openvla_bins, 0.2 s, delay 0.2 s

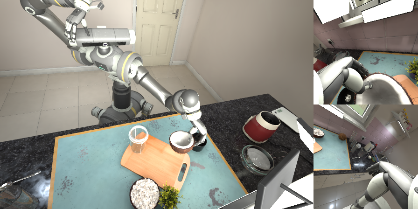R -364 -323 718, -14 70 70, -42 60 -68, 81, tips 13 -10 103, 18 89 104, 3 90 105, -11 90 102, -24 88 86. L 161 167 662, -32 84 44, -90 -42 14, 11, tips 11 -25 105, 18 -48 105, 4 -49 104, -11 -44 101, -23 -47 92. Camera 754, 14 -71 -70

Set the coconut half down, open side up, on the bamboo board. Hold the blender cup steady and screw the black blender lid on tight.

128 128 128 128 128 128 255 128 128 128 128 128 128 128 128 128 128 128 128 128 128 128 129 140 145 125 101 122 0 128 128 128 128 128 128 128 128 128 128 128 128 128 128 128
